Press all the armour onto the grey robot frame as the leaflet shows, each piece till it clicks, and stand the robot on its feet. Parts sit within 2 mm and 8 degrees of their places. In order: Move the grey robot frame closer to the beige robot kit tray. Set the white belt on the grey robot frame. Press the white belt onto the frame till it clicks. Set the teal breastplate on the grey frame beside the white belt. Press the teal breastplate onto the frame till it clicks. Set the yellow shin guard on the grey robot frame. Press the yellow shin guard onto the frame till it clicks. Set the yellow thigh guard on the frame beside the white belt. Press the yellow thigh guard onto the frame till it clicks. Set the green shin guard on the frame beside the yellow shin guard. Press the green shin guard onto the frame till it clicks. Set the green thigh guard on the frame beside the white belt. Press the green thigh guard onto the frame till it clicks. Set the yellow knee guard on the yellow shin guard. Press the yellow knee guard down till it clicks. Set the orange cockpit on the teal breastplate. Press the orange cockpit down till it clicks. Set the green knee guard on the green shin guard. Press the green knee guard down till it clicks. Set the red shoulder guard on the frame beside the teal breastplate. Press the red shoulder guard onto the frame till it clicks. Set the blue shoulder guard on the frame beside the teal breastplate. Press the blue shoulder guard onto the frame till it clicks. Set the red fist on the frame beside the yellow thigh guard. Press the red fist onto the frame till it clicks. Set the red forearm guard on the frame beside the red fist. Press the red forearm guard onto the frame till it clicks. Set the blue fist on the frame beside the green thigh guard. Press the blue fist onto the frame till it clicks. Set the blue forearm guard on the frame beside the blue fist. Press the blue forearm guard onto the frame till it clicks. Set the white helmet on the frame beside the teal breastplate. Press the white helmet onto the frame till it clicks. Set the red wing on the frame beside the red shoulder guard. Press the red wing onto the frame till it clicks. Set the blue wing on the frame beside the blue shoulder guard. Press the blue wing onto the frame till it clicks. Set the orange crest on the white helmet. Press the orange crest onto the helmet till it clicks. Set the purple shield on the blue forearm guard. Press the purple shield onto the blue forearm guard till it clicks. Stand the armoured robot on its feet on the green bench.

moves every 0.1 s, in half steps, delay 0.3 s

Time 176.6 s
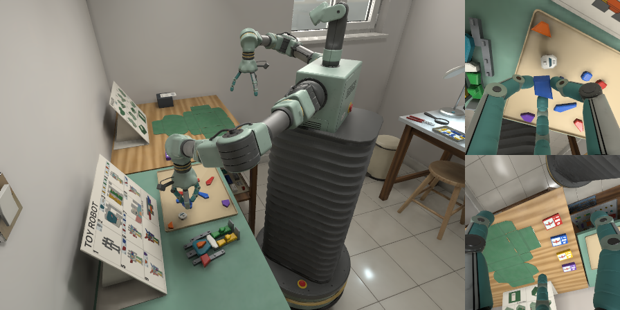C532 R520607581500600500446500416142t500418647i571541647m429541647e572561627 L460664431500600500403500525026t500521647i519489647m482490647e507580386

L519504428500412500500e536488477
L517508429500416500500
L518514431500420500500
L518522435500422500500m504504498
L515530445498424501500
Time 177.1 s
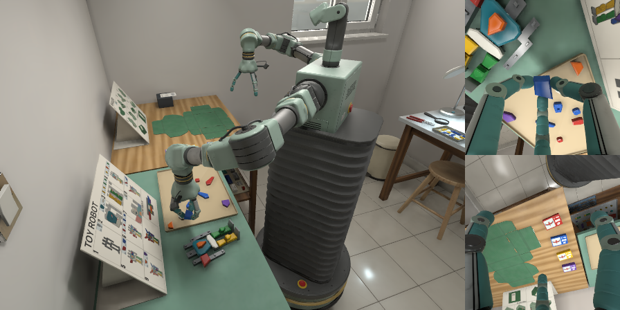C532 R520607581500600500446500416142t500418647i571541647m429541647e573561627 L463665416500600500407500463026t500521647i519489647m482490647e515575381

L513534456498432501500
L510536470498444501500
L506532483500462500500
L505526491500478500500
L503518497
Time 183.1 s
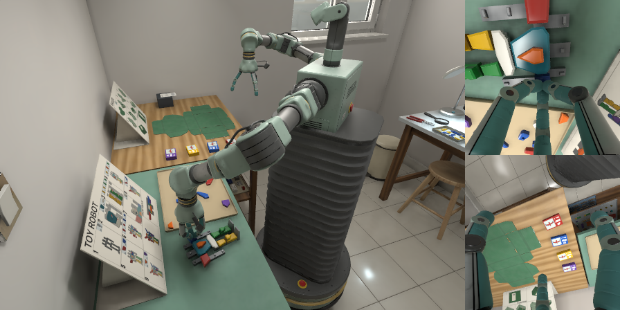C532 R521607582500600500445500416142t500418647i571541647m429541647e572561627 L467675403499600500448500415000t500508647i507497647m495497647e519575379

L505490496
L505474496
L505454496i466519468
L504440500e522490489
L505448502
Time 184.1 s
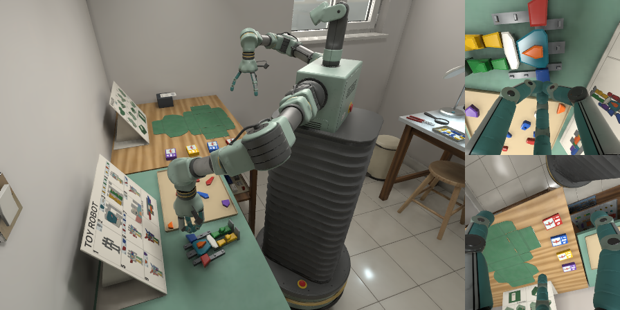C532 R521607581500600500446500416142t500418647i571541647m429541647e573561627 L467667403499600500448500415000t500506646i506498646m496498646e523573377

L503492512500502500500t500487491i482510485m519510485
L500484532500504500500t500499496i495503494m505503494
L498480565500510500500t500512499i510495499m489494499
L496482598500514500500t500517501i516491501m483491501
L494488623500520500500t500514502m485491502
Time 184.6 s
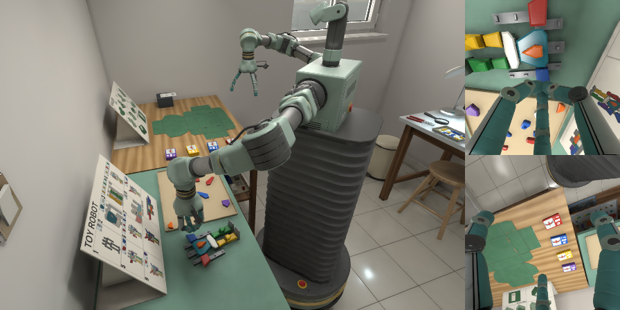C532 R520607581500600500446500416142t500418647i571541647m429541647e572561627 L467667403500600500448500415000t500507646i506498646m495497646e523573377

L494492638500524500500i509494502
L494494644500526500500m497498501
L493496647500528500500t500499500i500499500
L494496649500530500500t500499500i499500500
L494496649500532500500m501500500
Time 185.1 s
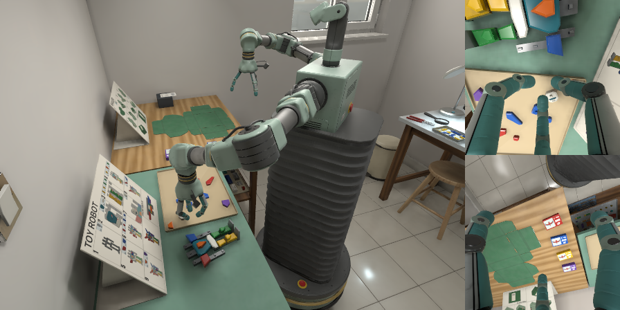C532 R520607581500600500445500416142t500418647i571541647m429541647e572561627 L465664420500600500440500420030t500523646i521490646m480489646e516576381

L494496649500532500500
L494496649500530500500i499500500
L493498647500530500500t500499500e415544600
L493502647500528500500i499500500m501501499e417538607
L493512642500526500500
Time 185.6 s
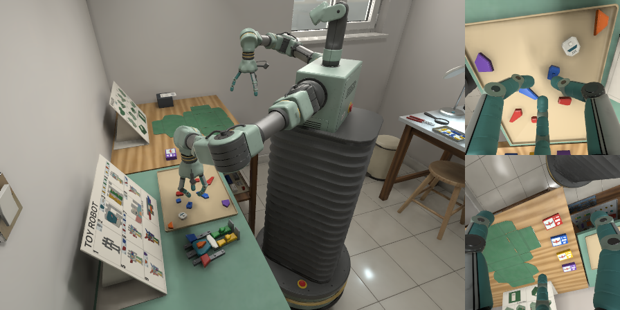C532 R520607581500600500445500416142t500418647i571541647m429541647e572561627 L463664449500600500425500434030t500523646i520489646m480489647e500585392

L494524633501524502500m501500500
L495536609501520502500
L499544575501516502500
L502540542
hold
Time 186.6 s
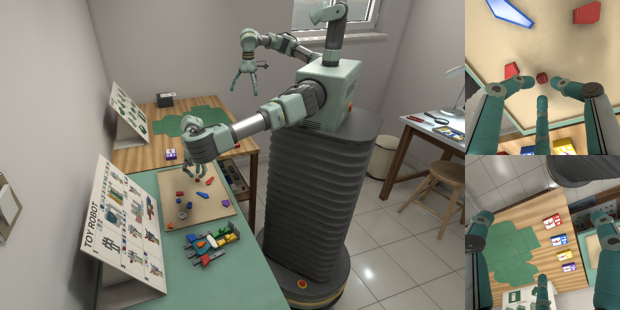C532 R520607581500600500446500416142t500418647i571541647m429541647e572561627 L460673487500600500410500455028t500522646i519489646m481489647e481598421

L504508500
L506520498500498500500
L504528499
L504530499
L503524501
L503518501
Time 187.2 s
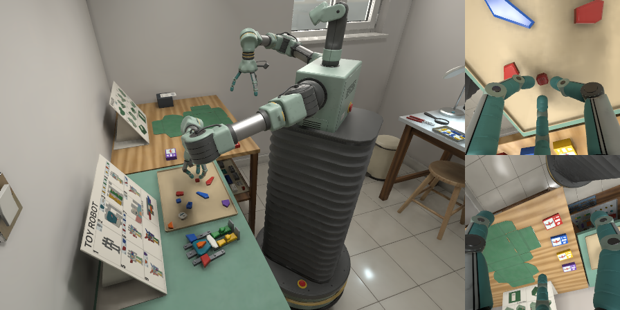C532 R520607581500600500445500416142t500418647i571541647m429541647e572561627 L461674487500600500411500455028t500522646i519489646m481489647e481599421

L503510501
hold
hold
hold
hold
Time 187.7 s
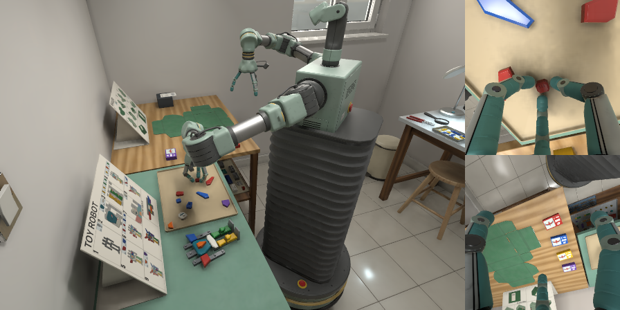C532 R520607581500600500446500416142t500418647i571541647m429541647e572561627 L461679487500600500411500455028t500522646i519489646m481489647e481601422

hold
L504498499
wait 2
Lt500496500i496502500m505503500
hold
Lt500496500i496502500
Lt500496500i496502500m506503499
Lt500496500i496502500m506503499
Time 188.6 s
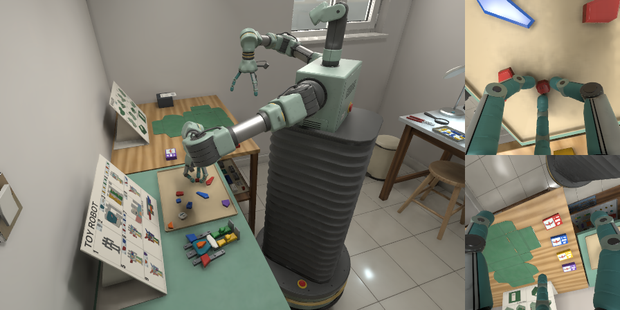C532 R520607581500600500445500416142t500418647i571541647m429541647e572561627 L461679487500600500411500455025t500520646i518490647m481490647e481602422

Lt500501500i499500500
L502500499t500498499i497502498m504502498
Lt500496497i493504496m506504496
L502498499t500495498m506503497
L502494499i494503497
L502484499
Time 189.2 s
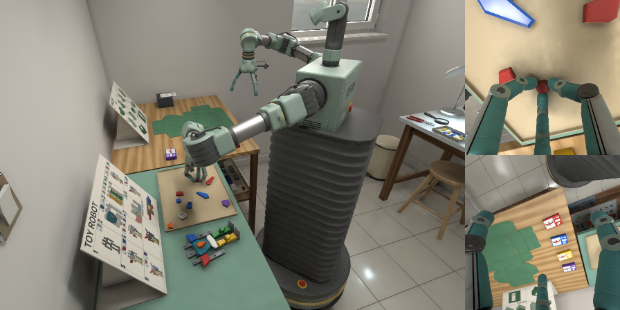C532 R520607581500600500445500416142t500418647i571541647m429541647e572561627 L461679487500600500411500455018t500517647i515492647m485492647e481601422

L502474499
L503470501
hold
L503486501
hold
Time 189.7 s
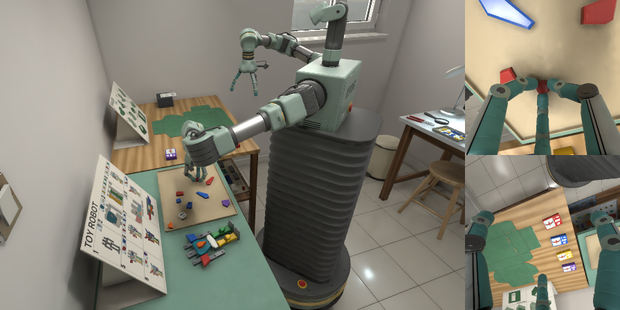C532 R520607581500600500446500416142t500418647i571541647m429541647e572561627 L461678487500600500411500455017t500517646i515492646m486492647e481601421

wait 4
L503496501
hold
Li495504498
hold
L503496501
hold
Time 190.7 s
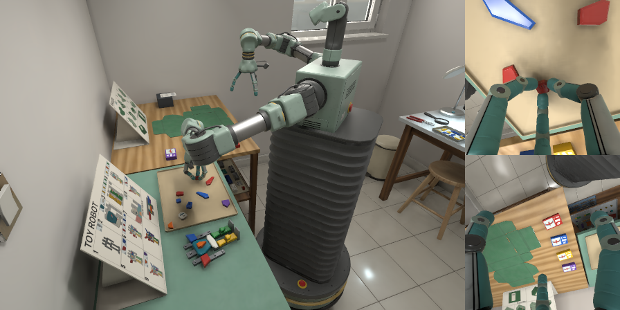C532 R520607581500600500446500416142t500418647i571541647m429541647e572561627 L461676487500600500411500455017t500517646i515492646m486492647e481600421

hold
L506474493500494500500
L510452481500484500500
L518436452500468500500
L529434420500454500500
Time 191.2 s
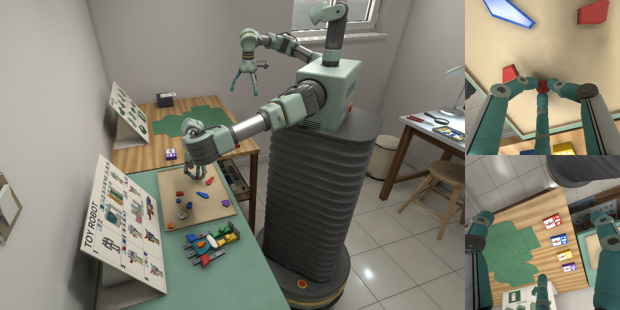C532 R520607581500600500445500416142t500418647i571541647m429541647e572561627 L461676487500600500411500455017t500517646i515492647m486492647e481600421

L538448388500444500500
L544466371499436498500
L547482363499432498500
L549492361499426498500
L549494361499422498500
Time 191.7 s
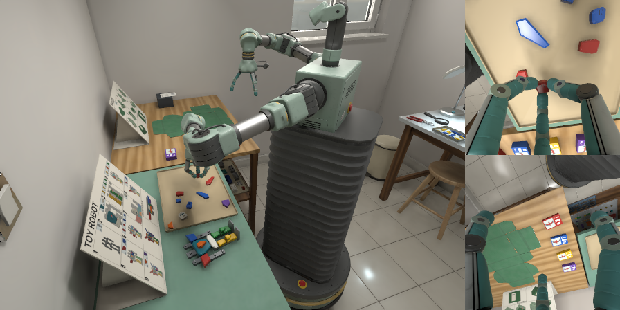C532 R520607581500600500446500416142t500418647i571541647m429541647e572561627 L464666477500600500422500437017t500517646i515492647m486492647e486594411

L549496361499418498500i493503497m504503498
L548496359499416498500
L548496359499416498500
L548496359499416498500e602430437
L548496359500416500500e602436447
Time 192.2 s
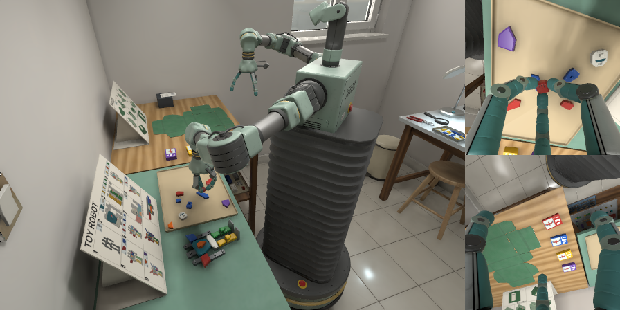C532 R520607581500600500446500416142t500418647i571541647m429541647e572561627 L473664450501600500462500408017t500517646i515492647m486492647e503584390

L549498361500418500500e604446453
L549498361500422500500e602454460
L549502361500426500500
L549510361499430498500
L544528371499434498500
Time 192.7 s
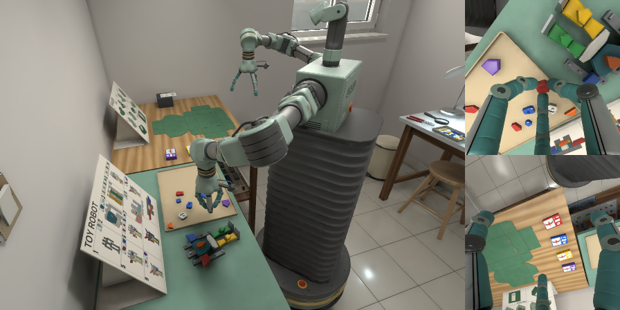C532 R520607581500600500446500416142t500418647i571541647m429541647e572561627 L481664425502600501512500401017t500517646i515492647m486493647e523570377

L540544388500440500500
L529554420498454501500
L520552451498468501500
L510536477
hold
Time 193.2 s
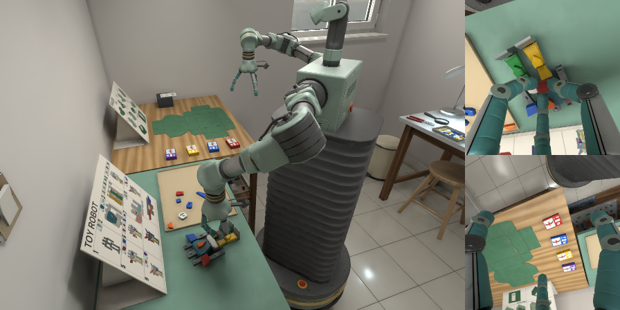C532 R521607581500600500445500416142t500418647i571541647m429541647e572561627 L490667399502600502557500418017t500517646i515492647m486493647e540564372

hold
hold
L503498501i494505496m504502498
hold
L501500502501500497500
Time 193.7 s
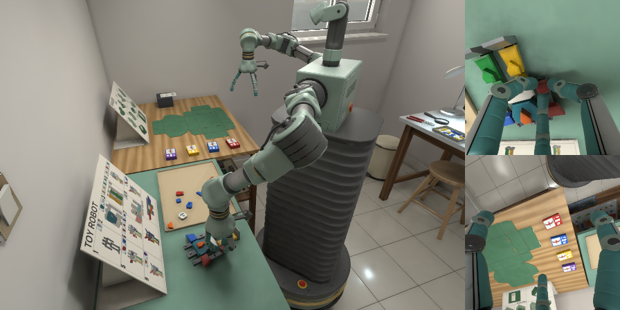C532 R520607581500600500446500416142t500418647i571541647m429541647e572561627 L493675390502600501571500430017t500517646i515492647m486493647e540567372

L500502500506502493500
L501504502508504493500i494503497
L501504502
L503504501
L503506501
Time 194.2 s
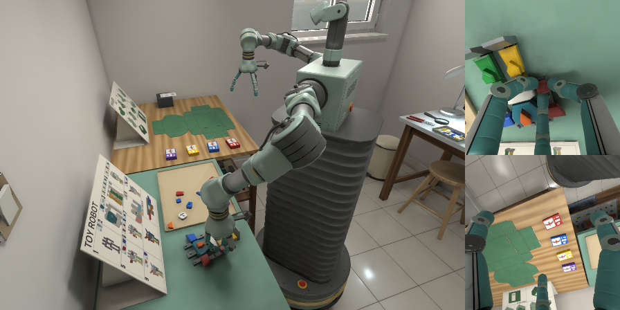C532 R520607581500600500445500416142t500418647i571541647m429541647e572561627 L493676390503600502571499430017t500517646i515493646m486493647e539567372

hold
hold
hold
hold
Li496503498m503502499
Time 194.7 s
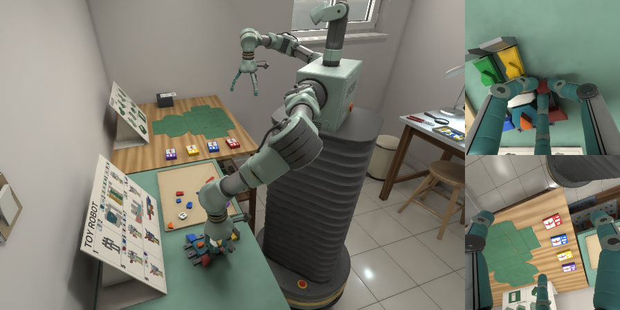C532 R520607581500600500446500416142t500418647i571541647m429541647e572561627 L493677390505600505570500429017t500517646i514492646m486493647e538568372

L503498501t500499500i499501500m501501500
Lt500501500i501500500m499500500
Lt500502500i502499500m498499500
Lt500502500
hold
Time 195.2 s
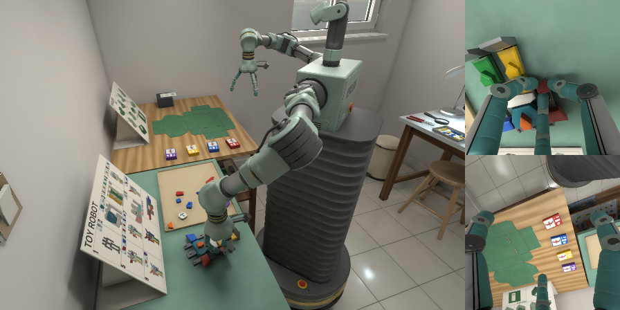C532 R520607581500600500446500416142t500418647i571541647m429541647e572561627 L493677390505600505570500429018t500517647i515492646m485492647e537568372

hold
L502492499i501499500
L502486499
L502480499
L503478501m499499500
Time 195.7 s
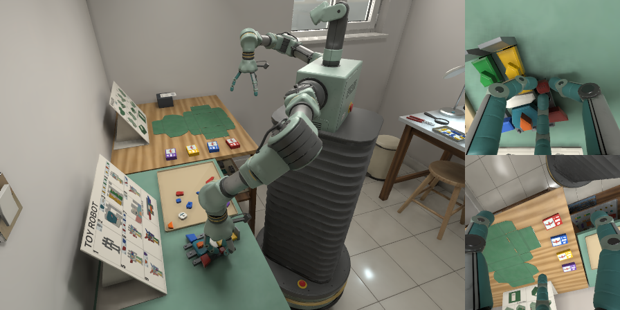C532 R520607581500600500446500416142t500418647i571541647m429541647e572561627 L493677390505600505570500429021t500519647i516492646m483492647e537568372

L503482501
hold
hold
Li500499501
hold
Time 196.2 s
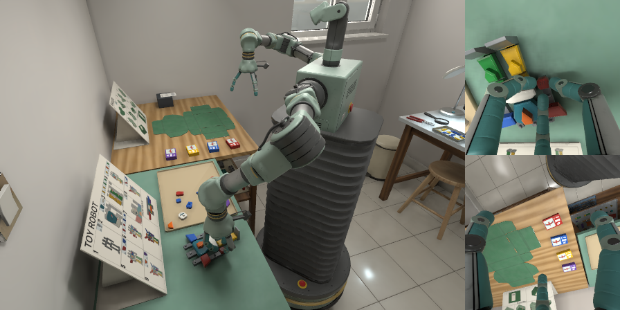C532 R520607581500600500445500416142t500418647i571541647m429541647e572561627 L493674390505600505570500429023t500519647i517491646m483491647e539567372

hold
L503496501498500501500t500495500i495503500m506502500
L503496501497500503500
Lt500495500i495503500m506503500
L503498501496500506500t500495500i495503500m506503500
Lt500495500i495503500m505503500
L503498501496500506500t500495500i495503499m506503499
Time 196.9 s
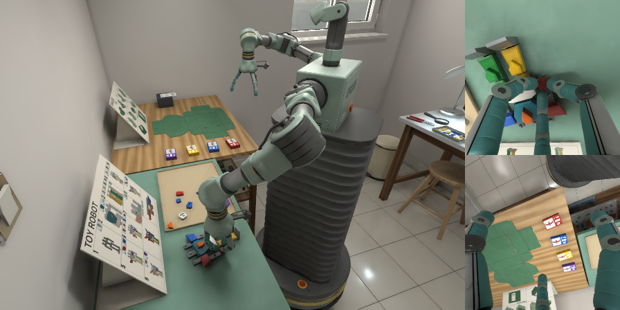C532 R520607581500600500446500416142t500418647i571541647m429541647e572561627 L493674390504600504570500428015t500515647i514492647m487492647e539567372

L503498503496500506500t500495500i494503499m506504499
Lt500495500i495503500
L504502500497500503500i497501500m502501500
L504508500t500495498i494503497m506504497
L503514501t500494497i493504496m507504496
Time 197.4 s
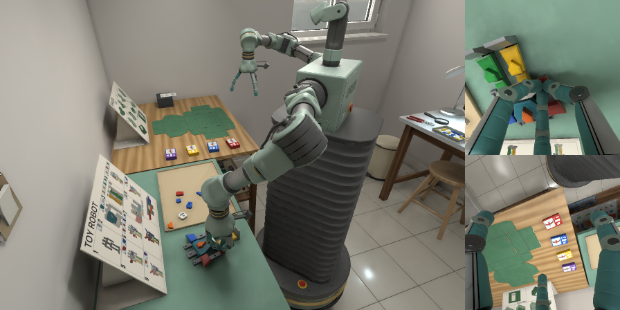C532 R520607581500600500446500416142t500418647i571541647m429541647e572561627 L493674390501600501570500429001t500509647i508496647m493496647e540566372

L503518501
L503522501t500492496i491505495m510506495
L503526501
L503526501
hold
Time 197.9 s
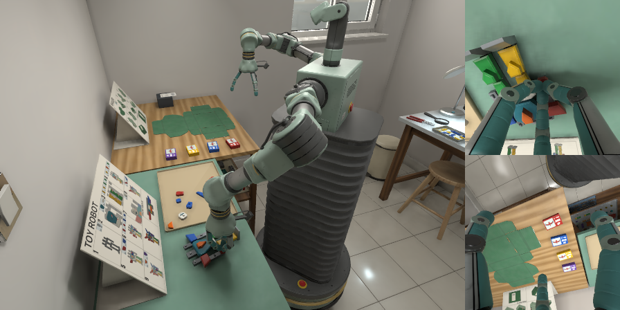C532 R521607582500600500446500416142t500418647i571541647m429541647e572561627 L493675390500600500570500429000t500508647i506497647m494497647e539566372

L502516499
L502506499e502508499
L502492499
L502478499
L504458500m509505495
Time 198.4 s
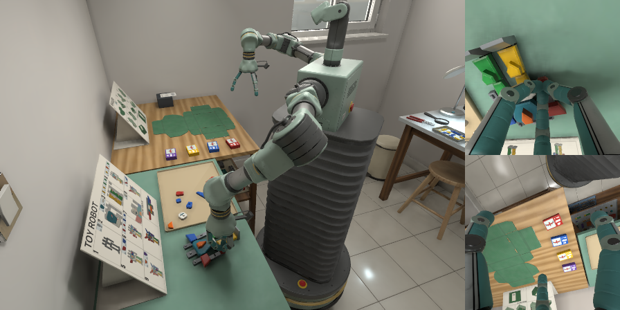C532 R521607582500600500446500416142t500418647i571541647m429541647e572561627 L493675391499600500570500429000t500508647i506497647m494497647e539567372

L504442500t500492496i490505494m510506494
L505448502t500491496i489506494m511506493
Lt500490495i488507493m512507492
L503486501i487507492m513508491
Lt500489494i486508491m514508491
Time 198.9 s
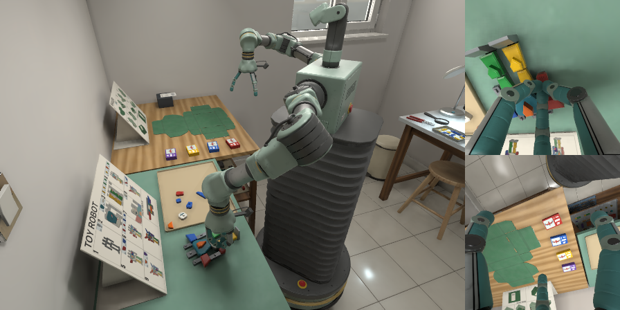C532 R520607581500600500446500416142t500418647i571541647m429541647e572561627 L493670390500600500570500429000t500507647i506497647m494497648e542565372

Lt500488493i485508490m515509490
Lt500494497i492504496m508505496
L498492507t500497497i495503496m506503496
L493484516498504501500t500505499i503498498m497498498
L482480531497516499500t500514499i512494499m488493499
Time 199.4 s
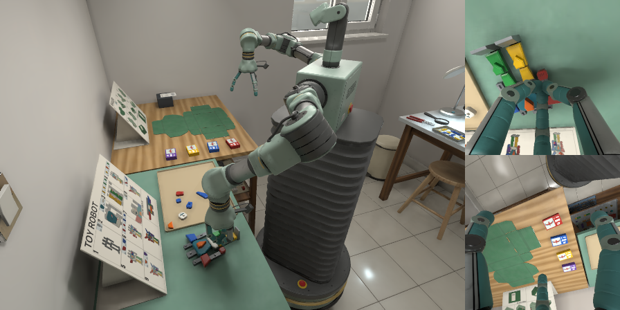C532 R520607581500600500446500416142t500418647i571541647m429541647e572561627 L493667390500600500570500429000t500507647i506497647m495497647e544563372

L470480548494532496500t500516500i514492500m485491500
L457484566493548494500
L449488578491558493500
L445492586490566495500t500501500
L442494589488570496500i500499500m499500500
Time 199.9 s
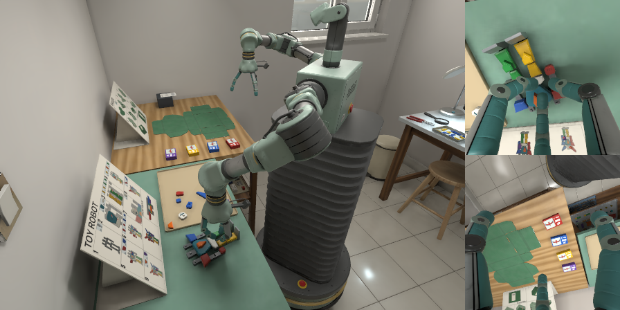C532 R521607581500600500445500416142t500418647i571541647m429541647e572561627 L490665395501600498563498422023t500521646i516491646m484491646e541563372

L443496591486574497500
L443496591486576497500m501501500
L445498590485580500500m501500500
L442498589486582501500
L442498589484586504500
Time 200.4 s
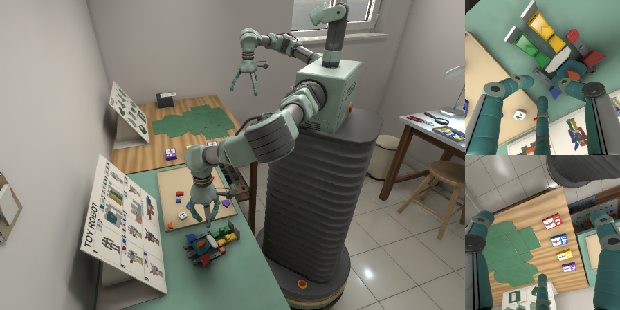C532 R520607581500600500445500416142t500418647i571541647m429541647e572561627 L478664411502599490522490403032t500524647i520488647m479488647e525567377

L444498588484586504500
L445496590483588507500
L445496590484588508500e438558550
L445496590487586510500e441548553
L444496588487584511500
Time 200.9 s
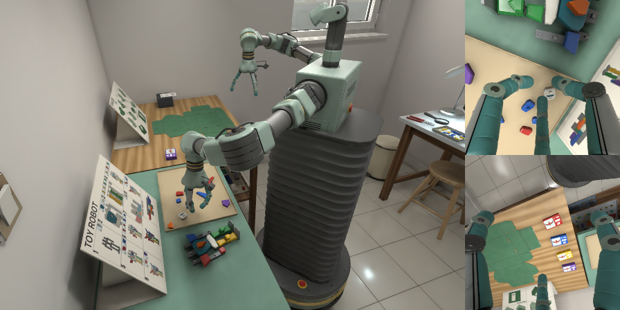C532 R520607581500600500445500416142t500418647i571541647m429541647e572561627 L467664426494598482473481406031t500524646i520488647m480488647e509579385

L444498586490580513500
L445500586492576512500
L445504586492572514500
L447510585494570513500
L451518577496566512500
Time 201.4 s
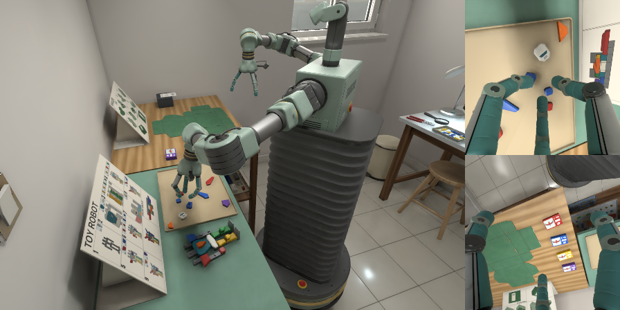C532 R520607581500600500445500416142t500418647i571541647m429541647e572561627 L454664445476595481425469442031t500524647i520488647m480488647e499588394

L459526565498562511500
L470530548497548510500
L483532533498532507500
L491526516
hold
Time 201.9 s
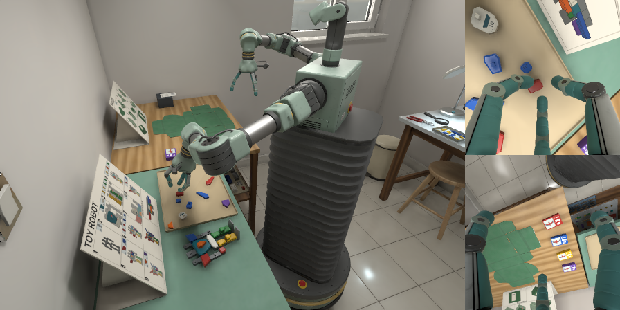C532 R520607581500600500445500416142t500418647i571541647m429541647e572561627 L444667460463593491410462478031t500524647i520488647m480488647e492594402

L501506504
hold
hold
hold
L504508499
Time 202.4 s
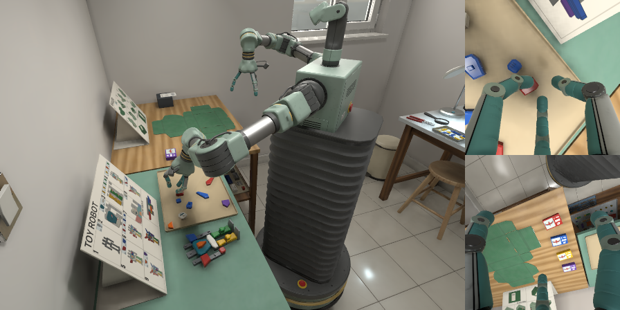C532 R520607581500600500446500416142t500418647i571541647m429541647e572561627 L441672464460591496409459491031t500524646i520488647m480488647e491597404

L506522498
L506530498
L504532499
L504526499
L503518501
L503510501
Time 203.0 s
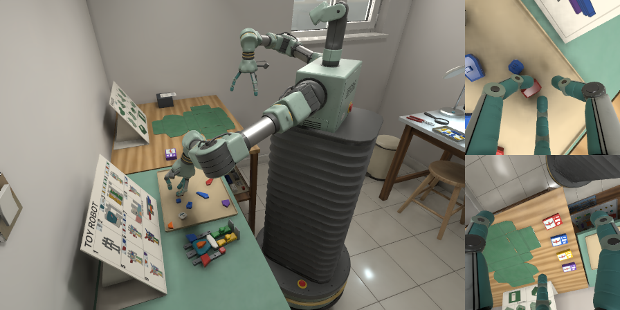C532 R520607581500600500445500416142t500418647i571541647m429541647e572561627 L442675464460591496409459491031t500524646i520488647m480488647e491598404

hold
Lm499500500
hold
hold
Lt500495500i496501500m503502500
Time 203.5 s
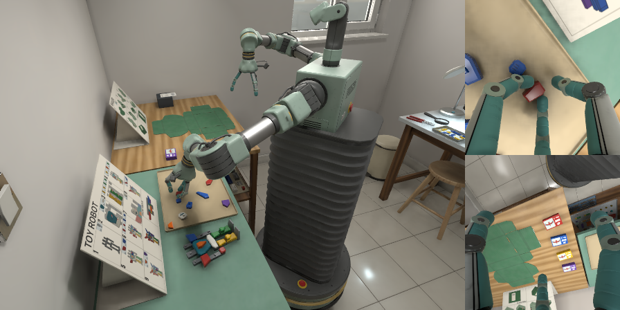C532 R521607581500600500445500416142t500418647i571541647m429541647e572561627 L442678464459591496409459491030t500524646i520489646m480489646e491600405

hold
Lt500495500
Lt500499500i499500500m501499500
Lt500498498i495502498m505501498
Lt500498498
Lt500496499i494502498m506502498
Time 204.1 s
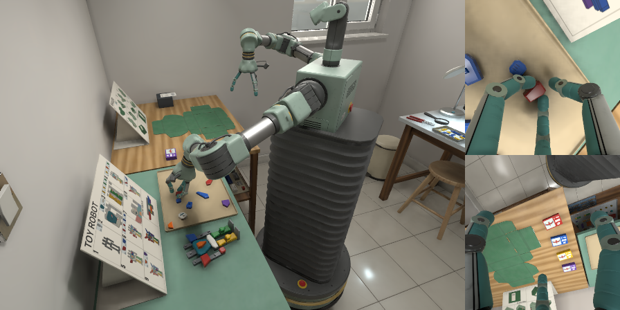C532 R520607581500600500446500416142t500418647i571541647m429541647e572561627 L442679464460591496409459491024t500519646i519490646m482491646e491600405

hold
hold
hold
hold
hold
